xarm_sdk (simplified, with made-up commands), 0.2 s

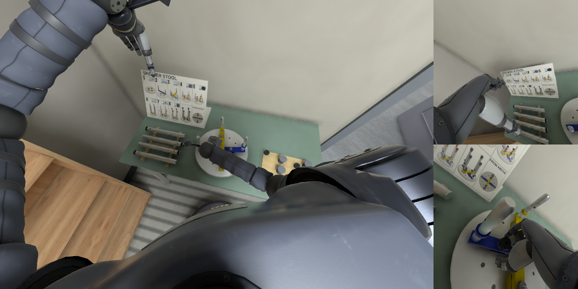R 470 -122 71, 0 0 -100, 82 -57 0, 31, tips 15 15 124, 15 79 125, 6 43 74, -10 40 66, -21 39 59. L 603 24 539, 0 0 -100, -100 0 0, 96, tips 15 12 123, 21 -106 124, 4 -106 125, -13 -107 122, -28 -104 102. Base. Head -20 62. Camera 111 -22 820, 44 -16 -88, -34 -94 0
right.set_servo_cartesian([470.3, -122.0, 70.5, -179.8, -0.2, 55.1])
right.set_gripper_position(276)
right.move_thumb(14.9, 15.0, 124.3)
right.move_index(14.7, 79.1, 125.5)
right.move_middle(6.0, 43.3, 73.9)
right.move_ring(-10.2, 40.3, 66.3)
right.move_little(-21.1, 39.4, 59.0)
left.set_servo_cartesian([603.0, 24.4, 539.4, 180.0, 0.0, -90.0])
left.set_gripper_position(850)
left.move_thumb(15.1, 12.0, 123.1)
left.move_index(21.1, -105.7, 124.2)
left.move_middle(4.0, -106.2, 125.3)
left.move_ring(-12.5, -106.9, 121.5)
left.move_little(-28.1, -104.4, 102.2)
base.move(0.0, 0.0, 0.0)
head.move(-19.9, 62.0)

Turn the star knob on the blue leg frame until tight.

right.set_servo_cartesian([470.1, -122.0, 70.5, -179.8, -0.2, 57.1])
right.set_gripper_position(272)
right.move_thumb(14.8, 15.1, 124.2)
right.move_index(15.4, 79.0, 125.3)
right.move_middle(6.0, 43.3, 74.0)
right.move_ring(-10.3, 40.2, 65.5)
right.move_little(-21.3, 39.4, 58.9)
left.set_servo_cartesian([603.0, 24.3, 539.4, 180.0, 0.0, -90.0])
head.move(-19.8, 61.9)
